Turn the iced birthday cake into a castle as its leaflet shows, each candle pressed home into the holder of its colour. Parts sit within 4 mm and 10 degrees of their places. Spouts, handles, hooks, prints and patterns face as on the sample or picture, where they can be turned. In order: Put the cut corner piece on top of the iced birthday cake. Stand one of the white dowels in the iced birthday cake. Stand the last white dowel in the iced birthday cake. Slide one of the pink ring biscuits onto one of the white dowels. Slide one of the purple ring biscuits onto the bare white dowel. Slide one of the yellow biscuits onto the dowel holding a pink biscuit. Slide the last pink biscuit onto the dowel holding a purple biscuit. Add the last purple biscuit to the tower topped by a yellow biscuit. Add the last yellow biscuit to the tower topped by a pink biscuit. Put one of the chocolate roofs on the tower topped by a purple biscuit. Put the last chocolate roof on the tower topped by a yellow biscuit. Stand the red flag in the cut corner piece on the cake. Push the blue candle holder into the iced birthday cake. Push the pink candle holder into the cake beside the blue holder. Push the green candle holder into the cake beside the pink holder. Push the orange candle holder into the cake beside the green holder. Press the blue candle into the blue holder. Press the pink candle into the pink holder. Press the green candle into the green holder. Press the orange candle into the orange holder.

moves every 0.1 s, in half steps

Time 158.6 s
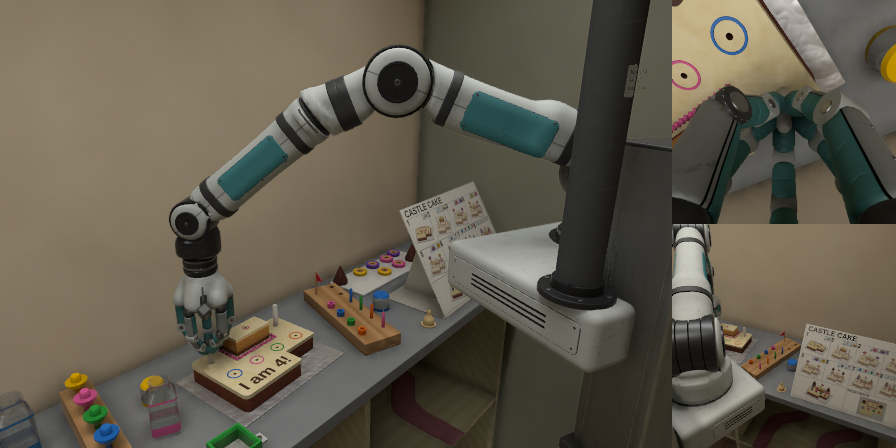C518 R438627447500600500421500562010t500488647i511497648m508511647r491512647l487496646e524509438

R507448504500504500500t500492500i509497499m504506500r496506500l493498500
R520430522500506500500t500494500i507497499m504504499r497504500l495498500
R539430542500506500500i504498500m502502500r499501500l498499501
R555452564500506500500i500500501r501499500
R562476576500506500500
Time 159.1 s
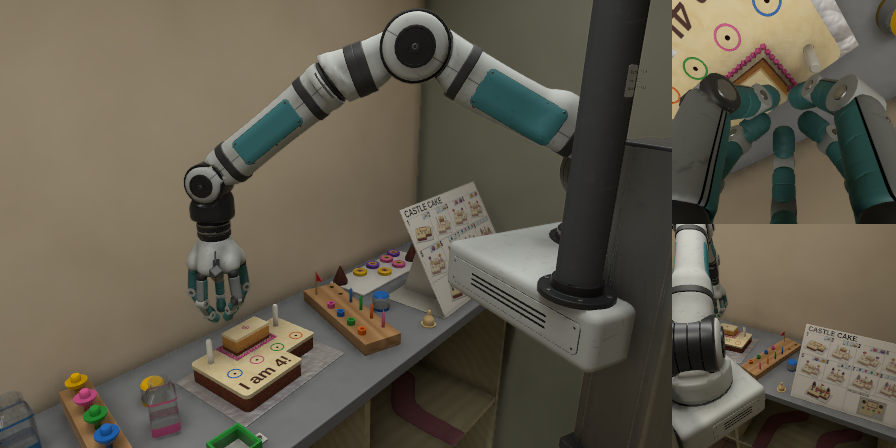C518 R445613456499600500424500565022t500481646i519494647m511516646r489516646l482494647e531495442

R566494581500506500500i499500500
R568502582500506500500
R568506582501508498500
R568506582501508498500
R568506582500506500500
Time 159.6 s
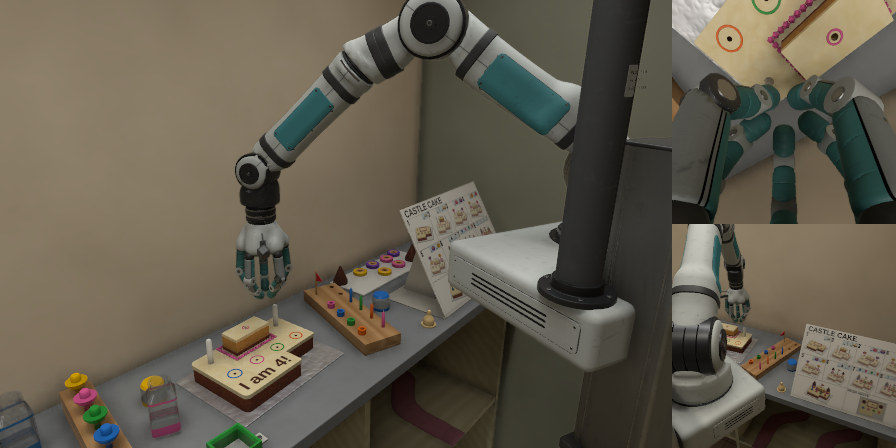C518 R463614479500600500429500570022t500481646i518494647m511516646r489515646l482495647e540488452

R568506582500506500500
R568506582503506499500
R568506582503506499500
R566506581500508500500
R569506580500508500500
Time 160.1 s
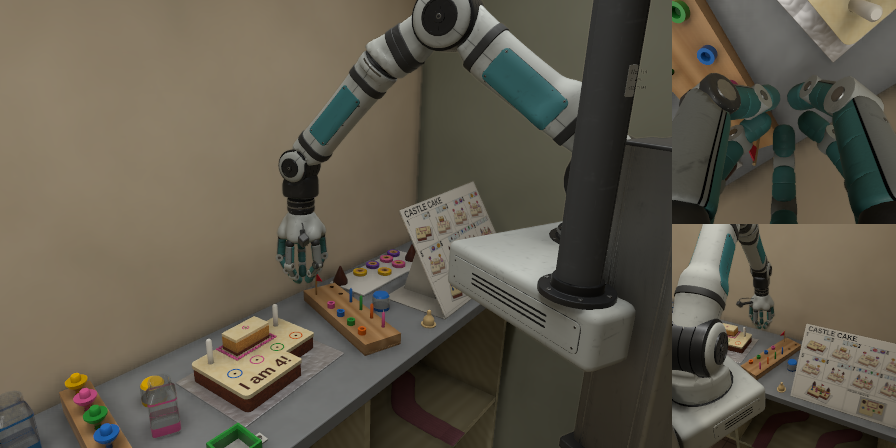C518 R481616502500600500433500575022t500481646i518494647m511516646r489515646l482495647e547485463

R568506582501506498500
R568506582501506498500
R566506581502508501500
R568506582502508501500
R568506582500506500500
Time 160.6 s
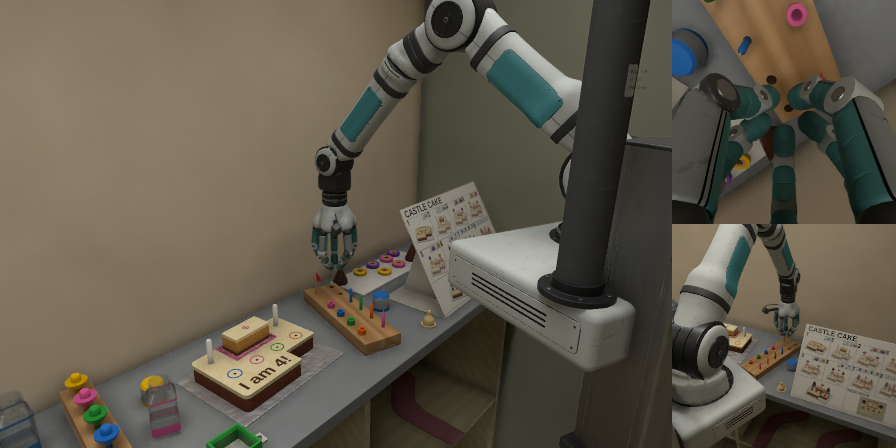C518 R497618522499600500438500579022t500481646i518494647m511516646r489515646l482495647e555486474

R568506582500506500500
R569508580501508498500
R566506581503508499500
R566506581502506501500
R568506582500506500500
